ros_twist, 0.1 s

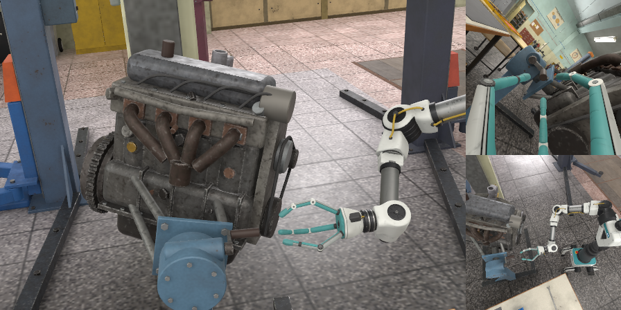R 757 91 845, 98 21 0, 20 -92 34, 66, tips 0 -39 199, 34 19 199, -34 20 200. Camera 668 1348 1606, 15 -91 -40, -99 -14 -7

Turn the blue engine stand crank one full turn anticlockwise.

twist: {linear: {x: 0.000, y: 0.000, z: 0.000}, angular: {x: 0.00, y: 0.00, z: 0.00}}
gripper: {position: 0.065}
thumb: {thumb_x: 0.000, thumb_y: 0.000, thumb_z: 0.000}
index: {index_x: 0.000, index_y: 0.000, index_z: 0.000}
middle: {middle_x: 0.000, middle_y: 0.000, middle_z: 0.000}
